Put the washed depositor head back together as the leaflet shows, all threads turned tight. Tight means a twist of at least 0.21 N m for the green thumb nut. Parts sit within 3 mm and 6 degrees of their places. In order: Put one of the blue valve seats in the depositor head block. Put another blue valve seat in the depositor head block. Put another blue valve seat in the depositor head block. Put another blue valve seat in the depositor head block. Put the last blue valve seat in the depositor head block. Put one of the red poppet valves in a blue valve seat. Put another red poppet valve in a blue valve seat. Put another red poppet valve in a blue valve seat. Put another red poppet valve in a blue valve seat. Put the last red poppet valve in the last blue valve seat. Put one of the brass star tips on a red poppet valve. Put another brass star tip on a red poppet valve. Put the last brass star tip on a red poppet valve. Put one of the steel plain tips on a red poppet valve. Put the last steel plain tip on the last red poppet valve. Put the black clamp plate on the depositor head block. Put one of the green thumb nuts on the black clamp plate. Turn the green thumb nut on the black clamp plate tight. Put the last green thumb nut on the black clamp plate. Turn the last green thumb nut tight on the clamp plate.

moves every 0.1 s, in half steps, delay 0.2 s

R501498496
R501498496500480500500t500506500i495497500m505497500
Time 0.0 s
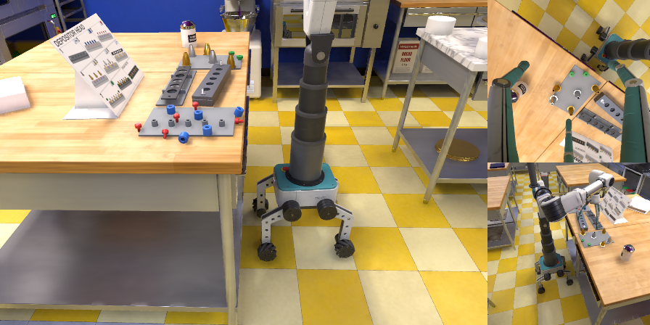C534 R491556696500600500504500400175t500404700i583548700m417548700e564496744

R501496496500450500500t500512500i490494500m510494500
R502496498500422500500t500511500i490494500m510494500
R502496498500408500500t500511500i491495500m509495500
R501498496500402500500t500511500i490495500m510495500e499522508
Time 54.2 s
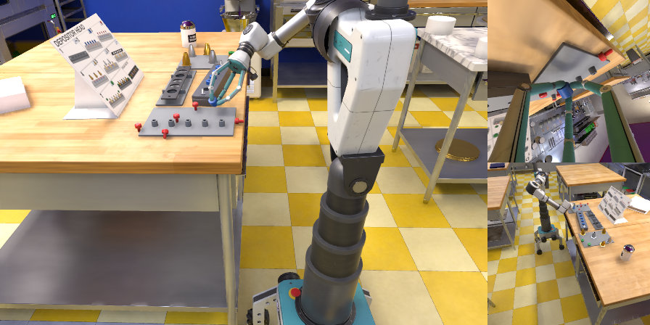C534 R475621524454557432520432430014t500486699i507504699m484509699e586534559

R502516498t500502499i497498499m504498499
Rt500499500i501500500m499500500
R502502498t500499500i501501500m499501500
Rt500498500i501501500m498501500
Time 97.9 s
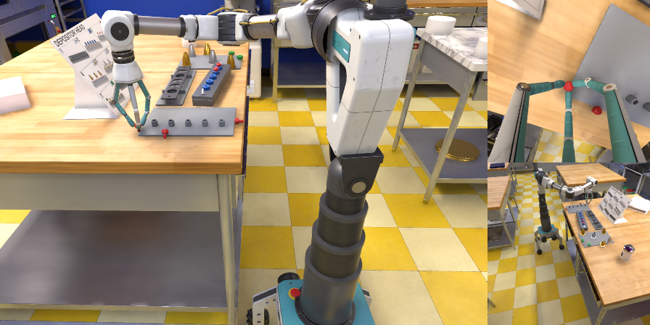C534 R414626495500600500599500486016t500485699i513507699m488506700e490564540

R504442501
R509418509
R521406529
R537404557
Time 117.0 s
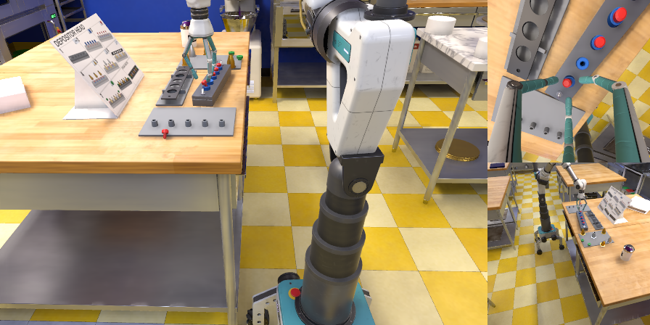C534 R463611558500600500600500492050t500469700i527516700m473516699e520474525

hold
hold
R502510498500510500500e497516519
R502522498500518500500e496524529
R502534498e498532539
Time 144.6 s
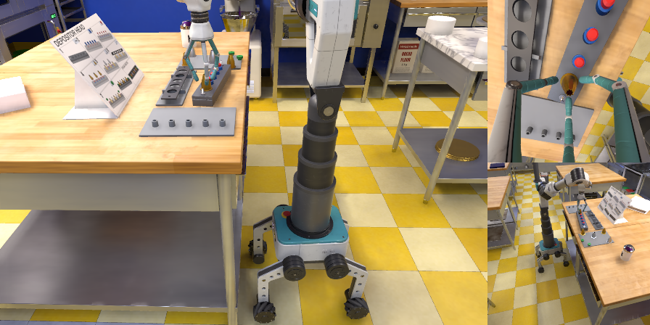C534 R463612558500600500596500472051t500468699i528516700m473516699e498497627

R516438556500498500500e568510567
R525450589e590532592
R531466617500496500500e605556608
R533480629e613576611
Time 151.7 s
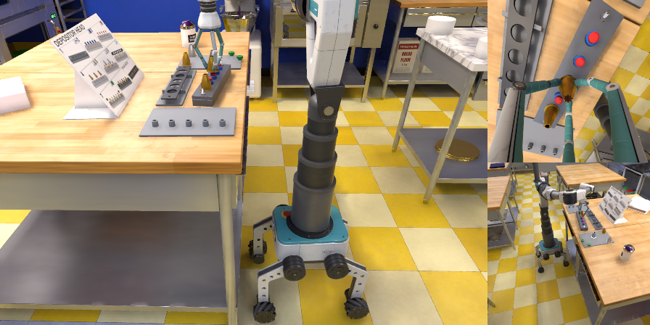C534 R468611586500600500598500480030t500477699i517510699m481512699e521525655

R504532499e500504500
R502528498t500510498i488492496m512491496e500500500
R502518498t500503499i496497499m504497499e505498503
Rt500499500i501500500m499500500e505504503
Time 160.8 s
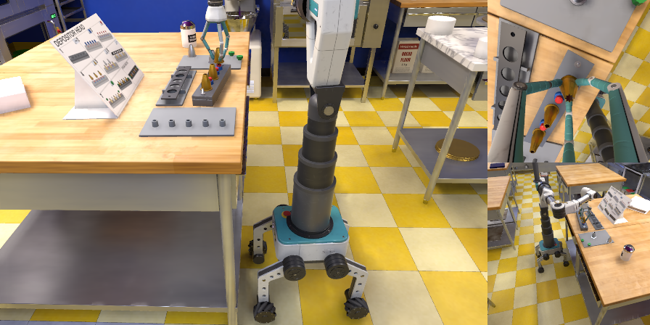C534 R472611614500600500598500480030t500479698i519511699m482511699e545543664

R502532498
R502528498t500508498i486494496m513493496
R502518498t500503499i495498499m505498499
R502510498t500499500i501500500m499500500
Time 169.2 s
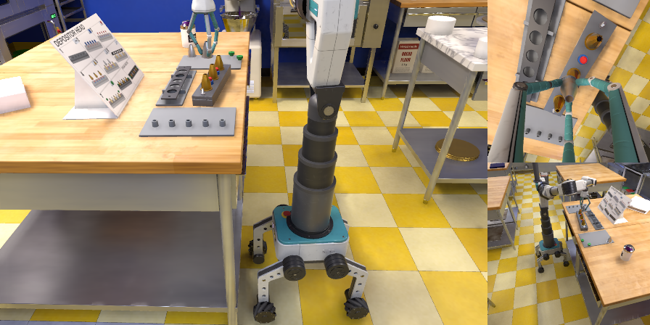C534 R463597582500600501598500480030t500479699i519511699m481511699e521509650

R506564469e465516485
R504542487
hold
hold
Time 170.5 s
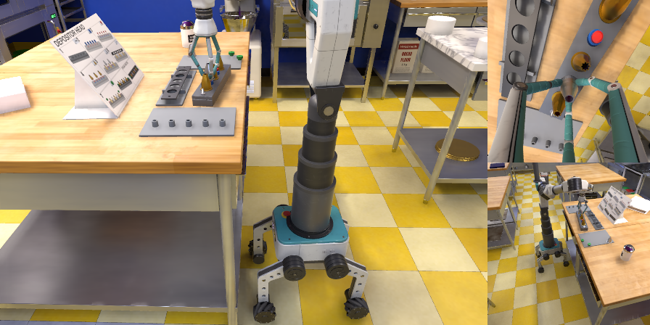C534 R465614572500600500598500480030t500479699i519511699m481511699e508508642

Rt500499500i501500500m499500500
Rt500499500i501501500m499501500
Rt500499500i501501500m499501500
Rt500498500i502501500m498501500
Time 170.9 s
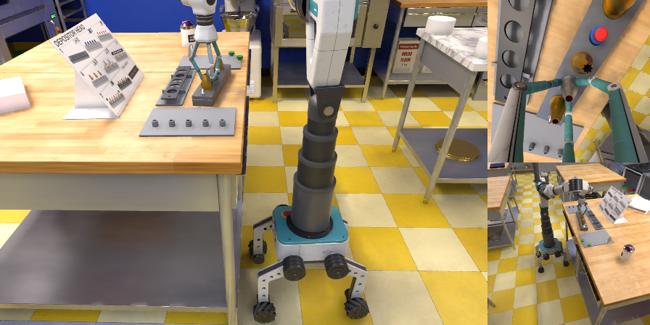C534 R465619572500600500598500480032t500478699i520512699m480511700e506509641

Rt500494500i505502500m495503500
Rt500492500i507503500m493504500
Rt500493500i505503500
hold
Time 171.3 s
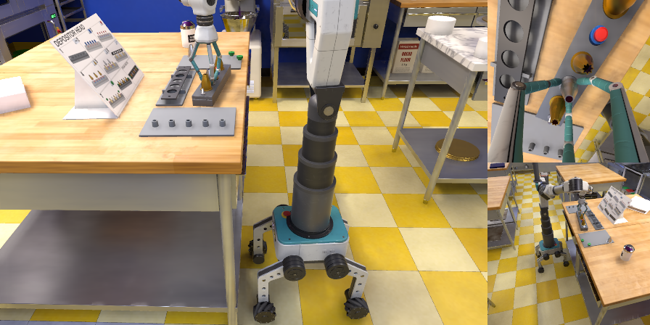C534 R465619572500600500598500480039t500475699i523513700m477513700e506509642

hold
hold
R502478498
R502460498
R502442498e522494509
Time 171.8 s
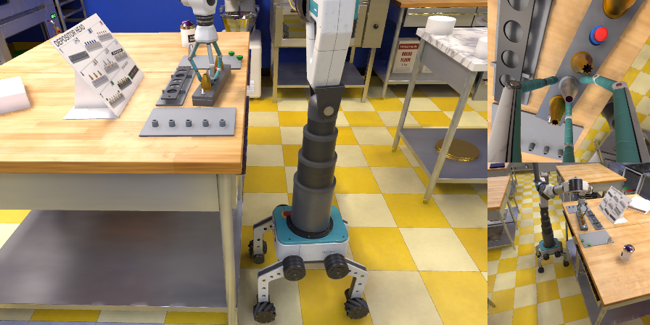C534 R465619572500600500598500480052t500468699i528516700m472516700e506509642

R502436498e526490512
R501428506e533490515
R495424519e540496522
R487426550502500500500e554512538
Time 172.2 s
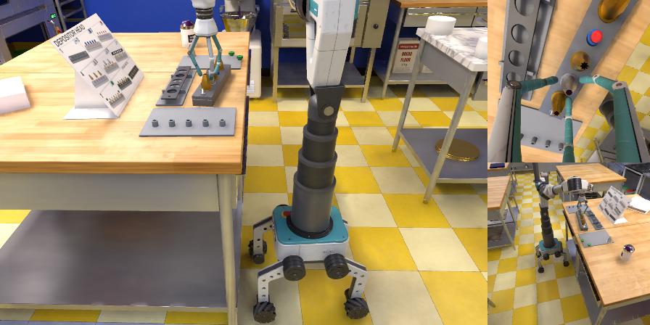C534 R465612572500600500598500480052t500468699i528516700m472516700e509508642

R478436582
R468454612
R466472626
R465486633
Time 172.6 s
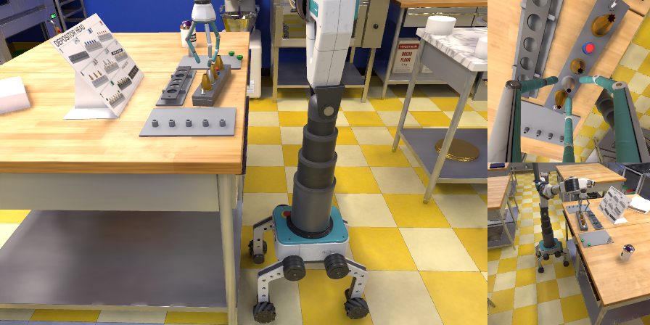C534 R463601578500600500598500480052t500468699i528516700m472516700e516508647

R463494633e555562544
R463498635e548562537
R461498635
R463498635
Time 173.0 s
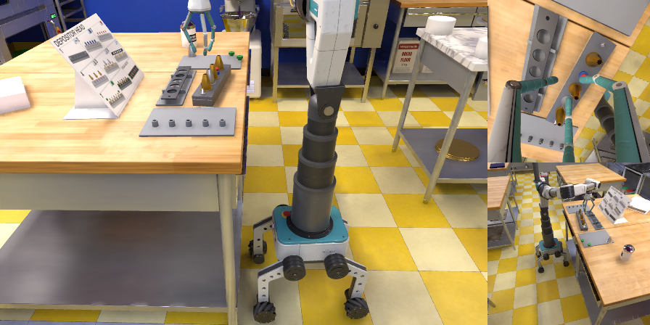C534 R457598599500600500598500480052t500468699i528516700m472516700e526516655

R463498635
R463498633
R463496635
R463498635
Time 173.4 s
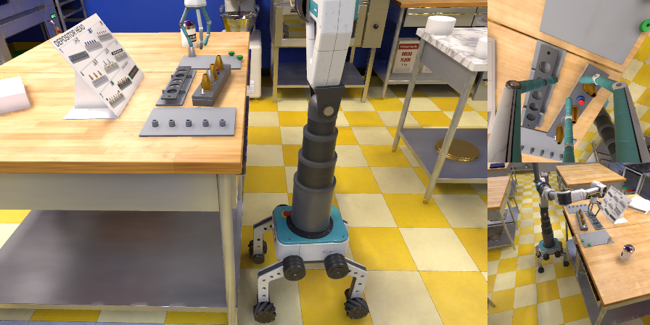C534 R451598621500600500598500480052t500468699i528516700m472516700e532523658

R463496635e492512501
R463498635
R463498635
R463498635
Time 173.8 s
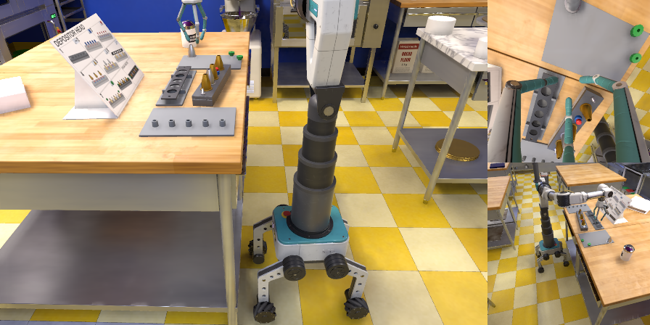C534 R445598642500600500598500480052t500468699i528516700m472516700e533525659

R463500635
R463506633
R464518629
R468540612
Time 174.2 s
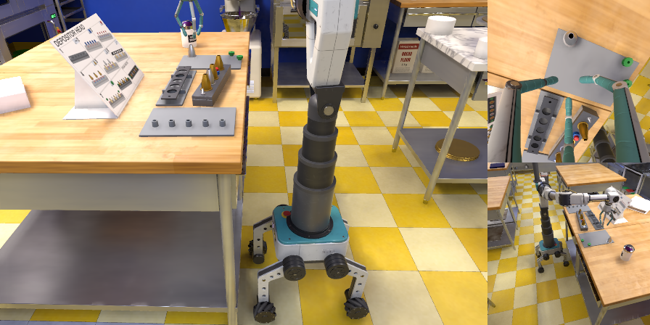C534 R439598664501600500598499480052t500468699i528516700m472516700e529524658

R475558591
R484564559
R493558533
R500536512
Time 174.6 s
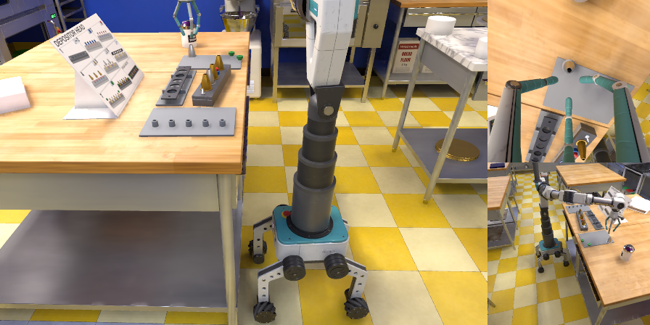C534 R434604683501600500598499480052t500468699i528516700m472516700e519524654

R502518502
R504504497
hold
hold
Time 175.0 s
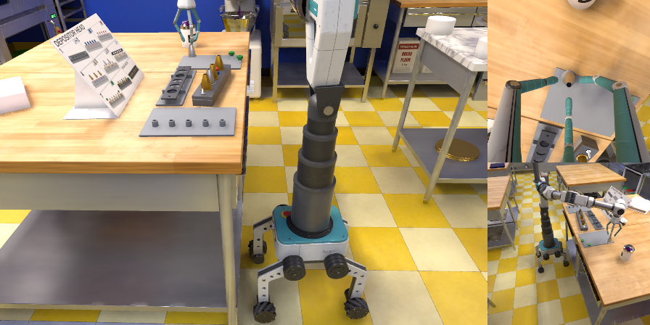C534 R433611688500600500598500480052t500468699i528516700m472516700e516527654

hold
R505516495
R505536493
R507556495
R505564495e483522496
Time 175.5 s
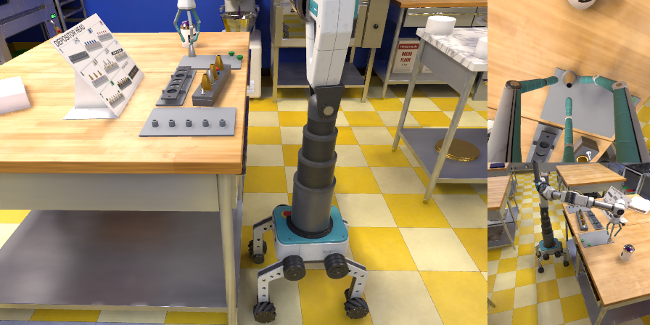C534 R433612688500600501598500480052t500468699i528516700m472516700e516527654

R506562497e481516493
R503552495
R504534497
hold
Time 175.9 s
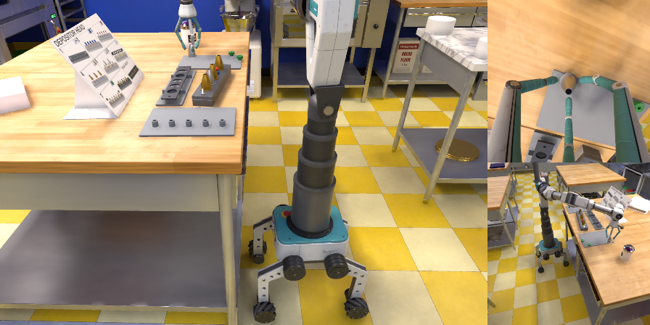C534 R433622688500600500598500480052t500468699i528516700m472516700e515530654

hold
hold
hold
hold
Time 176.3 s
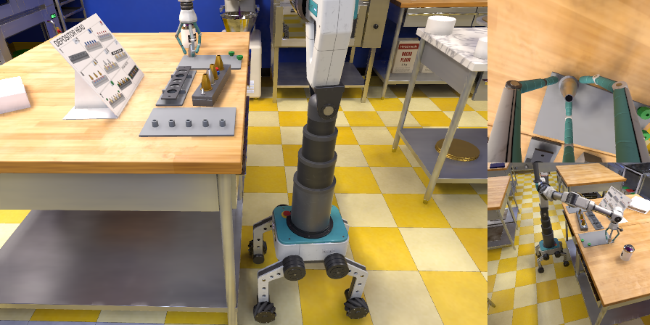C534 R433627688500600501598500480052t500468699i528516700m472516700e514530653

R505496495
R505494495
hold
R505494495
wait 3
Rt500504500i496497500m505497499
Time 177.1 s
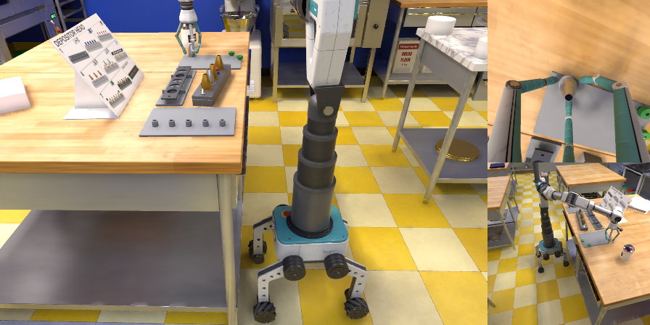C534 R433626687500600501598500480052t500468699i528516700m472516700e515530653

hold
Rt500504500i496497500m505497500
Rt500504500i496498500m504498500
Rt500504500i496498500m504498500
Rt500504500i496498500m504498500
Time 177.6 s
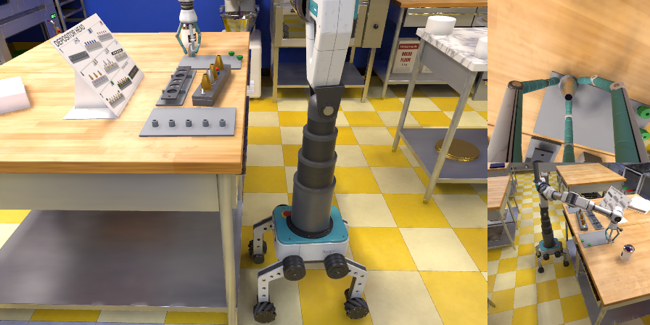C534 R433626687500600501598500480042t500472699i524513700m477513699e515530653

Rt500504500i496498500m504498500
Rt500504500i499500500m504497500
Rt500503499i495497498m505497498
Rt500507498i488493496m511493496
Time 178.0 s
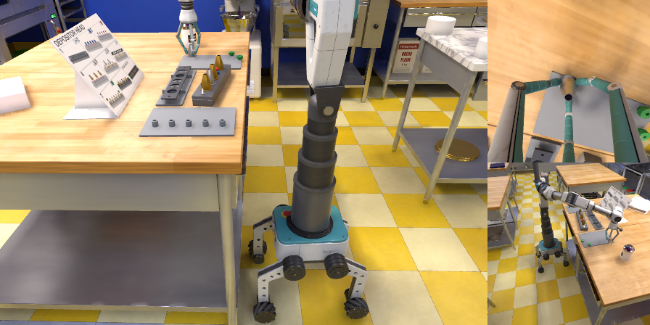C534 R433626687500600501598500480033t500476699i520512700m481511700e515530653

Rt500511496i484490494m515491494
Ri485491495
R503484495
R505462495i485491495m515492495
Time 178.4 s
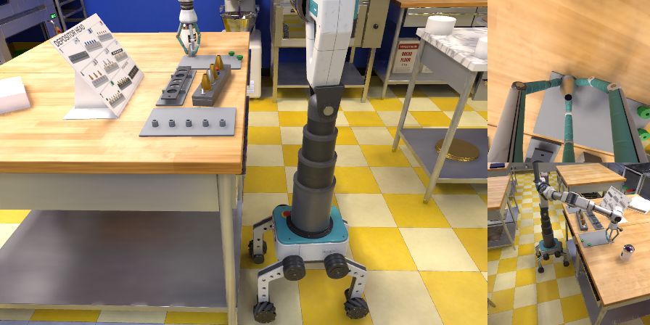C534 R433626687500600501598500480031t500477699i519511699m482510699e515530653

R507432491t500511497
R510400484i484490494m516491494
R516380469t500512497i483490494m517491494
R525372452
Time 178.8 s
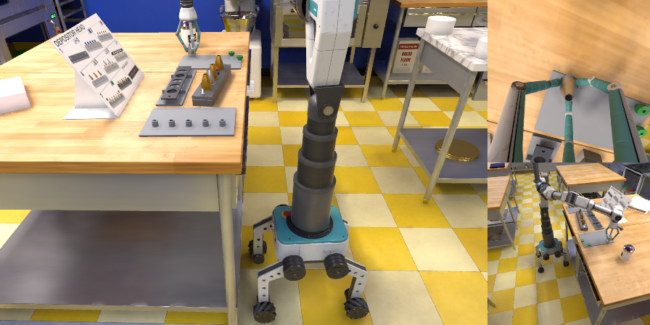C534 R433623687500600501598500480030t500478698i519511699m482511699e516529654

R536386426
R546408404e561480519
R554436385
R558462374498500498500
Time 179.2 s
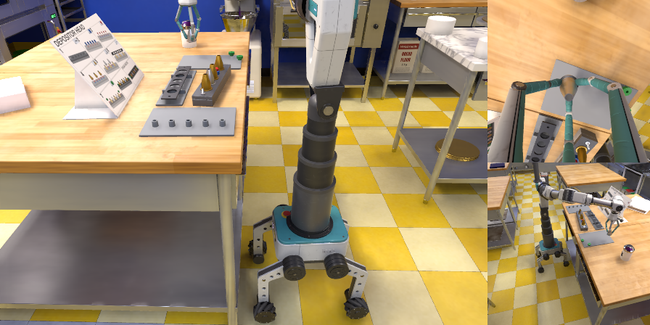C534 R436604681499600501598501480030t500478698i519511699m482511699e523521655

R559480368
R561492364
R560496362
R560496362e533534515
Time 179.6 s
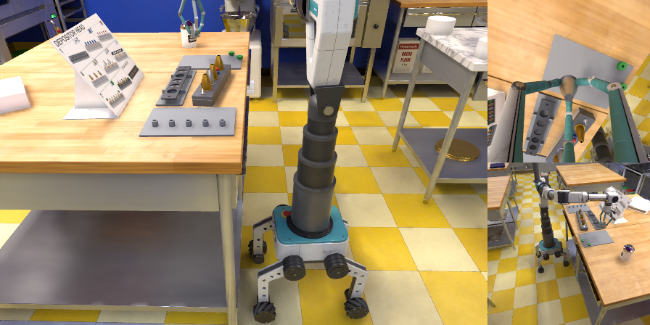C534 R443597663500600501598500480030t500478698i519511699m482511699e534521658

R561496364
R563496363
R561496366
R561496364i482491494m516490494
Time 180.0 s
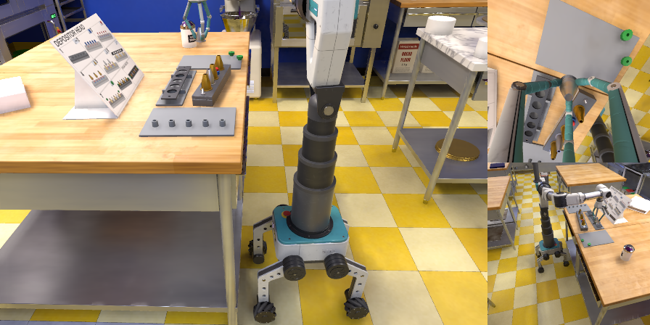C534 R452597641500600500598500480030t500478698i519511699m482511699e540525661

R561502366
R561510366
R557528376e483482492
R549548392
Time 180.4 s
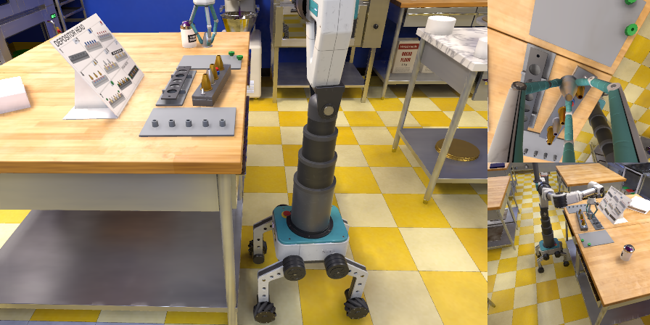C534 R461597620500600501598500480030t500478698i518511699m482511699e540524661

R537562420
R523564450
R512550474
R506530489
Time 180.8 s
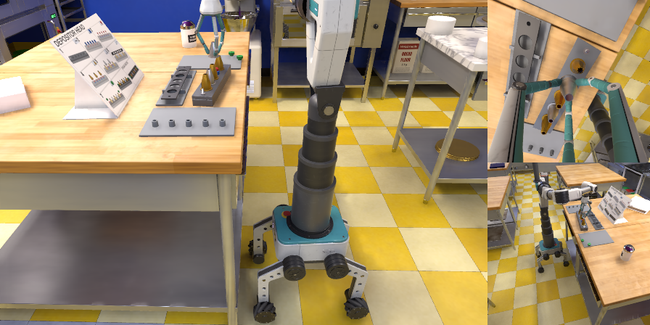C534 R469603602500600501598500480030t500478698i518511699m482510699e536519658

hold
hold
hold
hold
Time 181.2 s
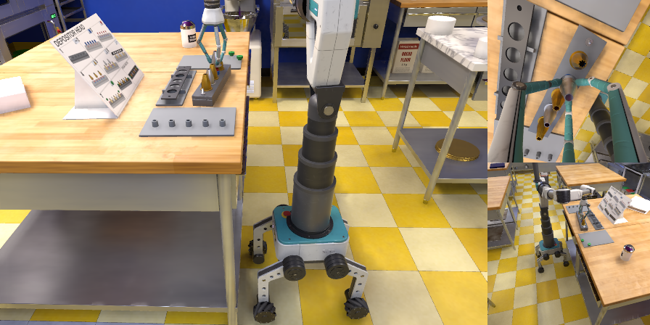C534 R470610600500600500598500480030t500478698i518511699m482510699e534519658

hold
Ri483490494m517491494
hold
R500498498
hold
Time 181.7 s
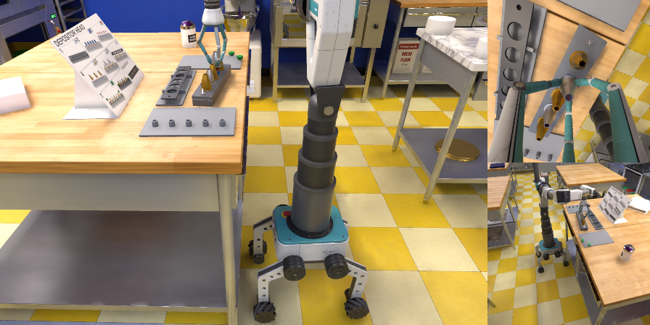C534 R470610600500600500598500480030t500478698i518511699m482511699e534519658

hold
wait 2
R502506498
R502518498
R502528498
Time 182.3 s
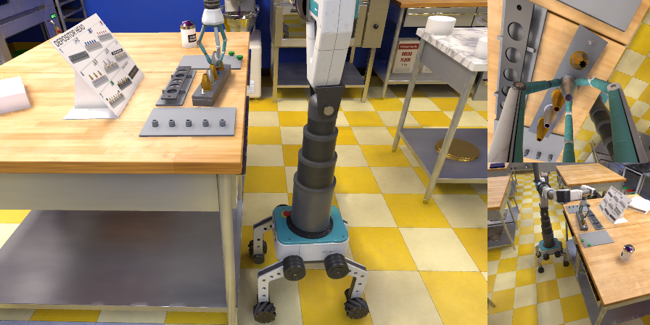C534 R470610600500600500598500480030t500478698i519511699m482511699e534519658

R504532497
R504530497
R504528497t500509498i487492496m513493496
R502518498t500503499i496497499m504498499
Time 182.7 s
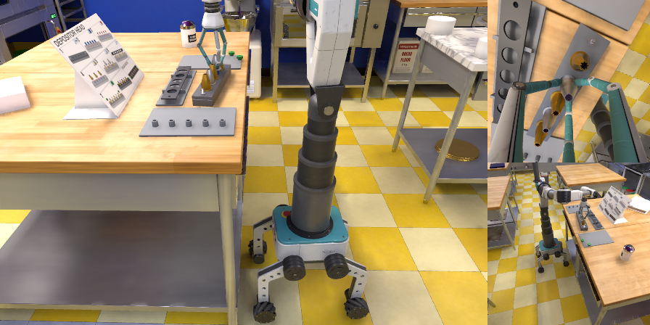C534 R470614600500600500598500480030t500478698i519511699m482511699e533520658

Rt500499500i500501500m499500500
Rt500499500i501501500m499501500
Rt500498500i501501500m499501500
Rt500498500i502501500m498501500
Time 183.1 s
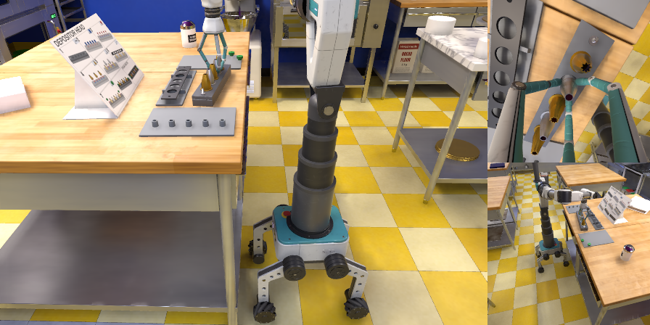C534 R470618600500600500598500480032t500477699i520511700m481511699e532520658

Rt500495500i505503500m494503500
Rt500494501i507504500m493504500
Rt500495501
Rm497501500
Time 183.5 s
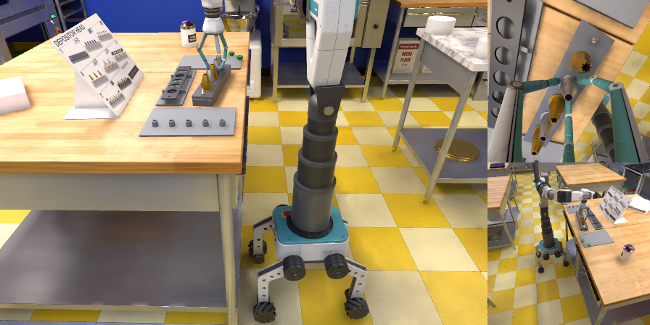C534 R470618600500600500598500480043t500472699i524514700m476514699e532520658

hold
Rt500499500m499500500
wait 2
R502478498
R502458498
R501440496
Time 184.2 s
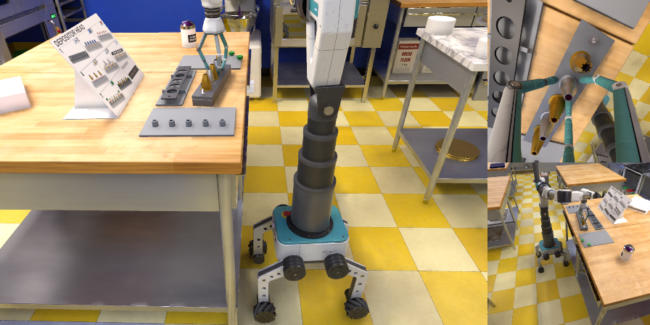C534 R470618600500600500598500480051t500468700i528516700m472516699e532520658

R499432496t500497500i502501500m498501500e517500504
R489422494500498500500t500492500i507504500m493504500e505486495
R470416488500496500500t500487500i512506500m489507500e490466485
R436424479502492500500t500484500i514508500m486508500e459436466
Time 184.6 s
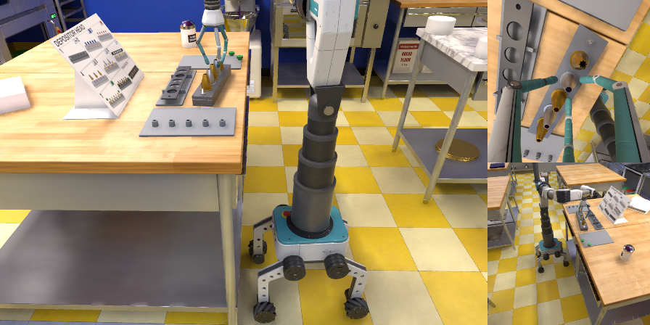C534 R470610599500600500598500480055t500466700i529517700m471517699e534519658

R402440468502490500500t500484500i515509500m485509500
R376466458500488500500t500488500i511507500m489506500
R364492453500486500500
R370526455500486502500m498501500
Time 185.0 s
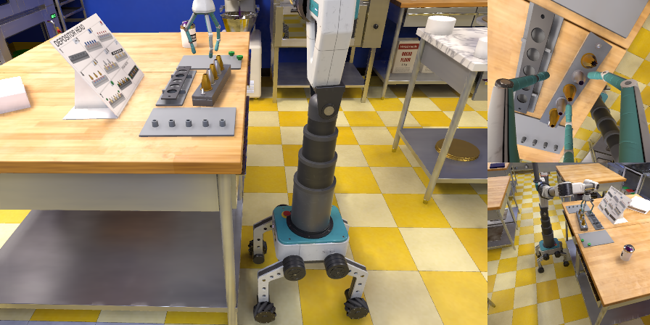C534 R460599597501600500599499484096t500445700i547527700m453527700e528510653

R383558461500486502500
R412588468498488502500
R440604479498488502500e427544470
R468600489e452548489
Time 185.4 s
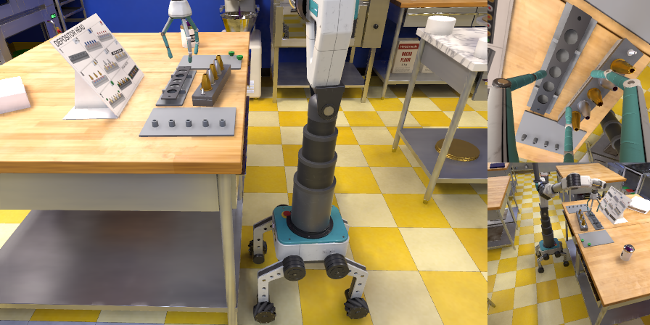C534 R439603591501600501600499492103t500442700i550529700m450529700e510502640

R487580496
R498550498
R502524498500498502500
hold
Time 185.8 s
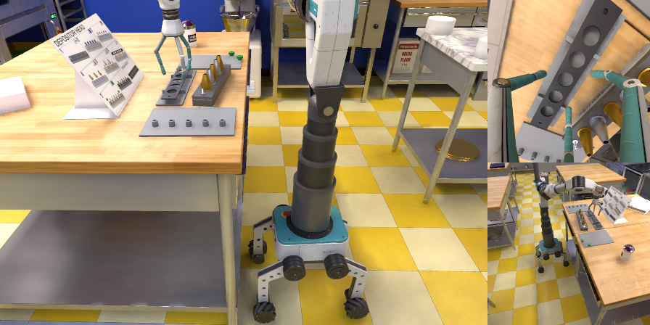C534 R433618589501600500600499496104t500442700i550529700m450529700e499508636

hold
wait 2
R506508499
R508518499
R508526501
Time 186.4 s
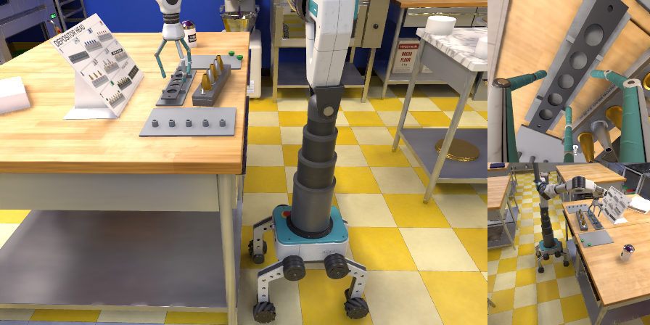C534 R433620589501600500600499497104t500442700i550529700m450529700e498509635

R504526499
R502518500
R502510498
hold
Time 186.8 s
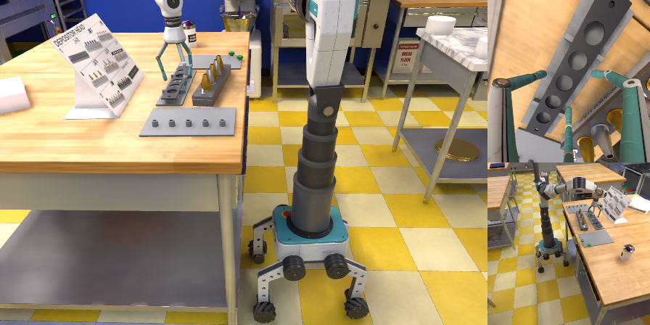C534 R433624589501600500600499497104t500442700i550529700m450529700e498510636

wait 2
Rt500502500i498499500m502499500
Rt500504500i496498500m504498500
Rt500504500m504498500
Rt500505500i496497500m504498500
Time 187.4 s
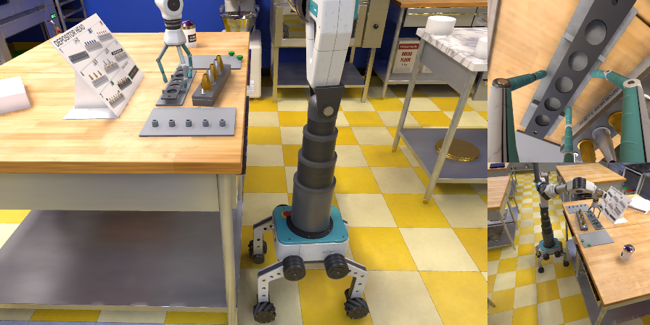C534 R433625589501600500600500497103t500442700i550529700m450529700e497511635

Rt500505500i496497500m504498500
Rt500505500i496497500m504498500
Rt500505500i496498500m504497500
Rt500505500i496498500m504497500
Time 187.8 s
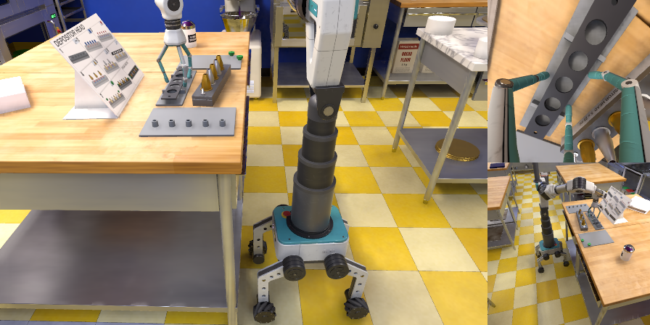C534 R433625589501600500600499497090t500448700i545526700m455526700e497511635

Rt500505500i496498500m504497500
Rt500505500i496497500m504498500
Rt500505500i496497500m505498500
Rt500500499i496497500m499500500
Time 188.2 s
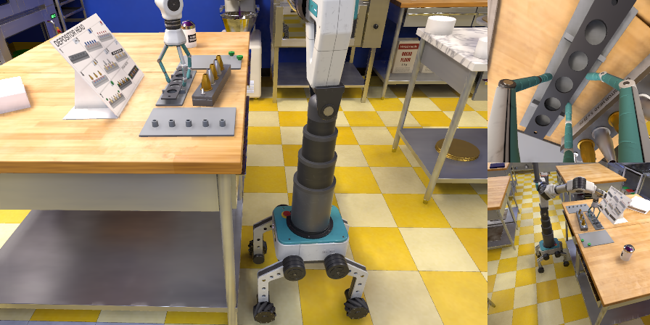C534 R433625589501600500600499497079t500455700i540523700m460523700e497511635

Rt500499500i496497500m499500500
Ri500499500
Rt500514498i486491497m516490497
Rt500528494i471482492m532481492
R504496497t500537490i461475486m540475486
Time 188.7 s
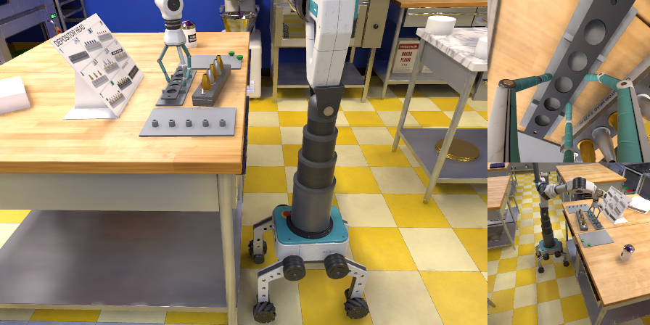C534 R433625589501600500600499497075t500455700i536521700m462522700e497511635

R504484497t500538490i473475489m526475490
R504472497t500536491i489474493m509475494
R502454498t500536491i500474496m499474497
R506438497500502502500i502473496m498473496
